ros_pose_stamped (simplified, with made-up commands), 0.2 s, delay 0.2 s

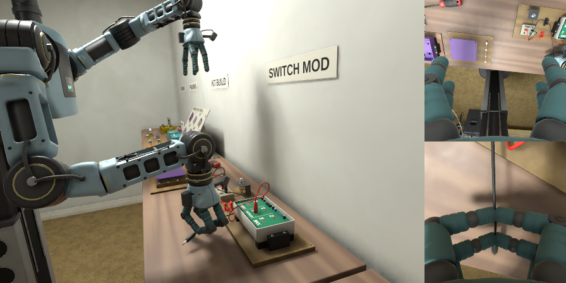R 397 -334 18, 0 -1 -100, 35 -94 0, 0, tips 19 -4 107, 19 5 107, -19 4 109, -19 -5 109. L 519 -5 436, 0 0 -100, 0 -100 0, 112, tips 19 66 131, 19 -66 131, -19 -66 131, -19 66 131. Base. Camera 235 -852 361, 35 91 -21, 92 -37 -7
right_pose: {position: {x: 0.3971, y: -0.3344, z: 0.0185}, orientation: {x: 0.984, y: 0.177, z: -0.001, w: 0.002}}
right_gripper: {position: 0.0000}
right_thumb: {thumb_x: 0.0186, thumb_y: -0.0043, thumb_z: 0.1070}
right_index: {index_x: 0.0186, index_y: 0.0055, index_z: 0.1070}
right_middle: {middle_x: -0.0186, middle_y: 0.0043, middle_z: 0.1088}
right_ring: {ring_x: -0.0186, ring_y: -0.0052, ring_z: 0.1087}
left_pose: {position: {x: 0.5193, y: -0.0050, z: 0.4355}, orientation: {x: -1.000, y: 0.000, z: 0.001, w: 0.001}}
left_gripper: {position: 0.1117}
left_thumb: {thumb_x: 0.0186, thumb_y: 0.0661, thumb_z: 0.1310}
left_index: {index_x: 0.0186, index_y: -0.0661, index_z: 0.1310}
left_middle: {middle_x: -0.0186, middle_y: -0.0661, middle_z: 0.1310}
left_ring: {ring_x: -0.0186, ring_y: 0.0661, ring_z: 0.1310}
base: {forward: 0.0000, left: 0.0000, turn_left: 0.000}

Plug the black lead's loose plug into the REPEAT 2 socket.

right_pose: {position: {x: 0.3889, y: -0.3294, z: 0.0218}, orientation: {x: 0.986, y: 0.166, z: 0.020, w: -0.002}}
right_thumb: {thumb_x: 0.0186, thumb_y: 0.0059, thumb_z: 0.0980}
right_index: {index_x: 0.0186, index_y: -0.0098, index_z: 0.0920}
right_middle: {middle_x: -0.0186, middle_y: -0.0141, middle_z: 0.0898}
right_ring: {ring_x: -0.0186, ring_y: 0.0136, ring_z: 0.0898}
left_pose: {position: {x: 0.5195, y: -0.0048, z: 0.4354}, orientation: {x: -1.000, y: 0.000, z: 0.001, w: 0.001}}
